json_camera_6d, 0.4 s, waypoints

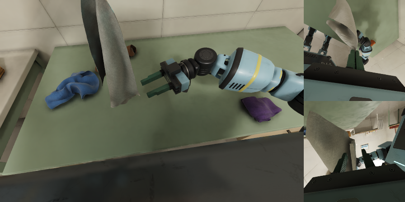R -14 -43 409, -90 42 -6, 40 79 -47, 44. L -104 -198 190, 50 40 77, 67 -74 -4, 2. Base. Head -8 58. Camera 1280, 0 -53 -85
{"right": {"position": [-0.014, -0.043, 0.409], "rotation": [0.152, 0.448, 0.881, 0.399, 0.788, -0.469], "gripper": 0.044}, "left": {"position": [-0.104, -0.198, 0.190], "rotation": [-0.553, -0.534, 0.639, 0.668, -0.743, -0.043], "gripper": 0.002}, "base": [0.000, 0.000, 0.000], "head": [-0.140, 1.014]}

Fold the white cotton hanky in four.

{"right": {"position": [-0.018, -0.041, 0.410], "rotation": [0.153, 0.448, 0.881, 0.399, 0.788, -0.470], "gripper": 0.044}, "left": {"position": [-0.104, -0.198, 0.190], "rotation": [-0.552, -0.535, 0.639, 0.668, -0.743, -0.044], "gripper": 0.000}, "base": [0.000, 0.000, 0.000], "head": [-0.139, 1.012]}
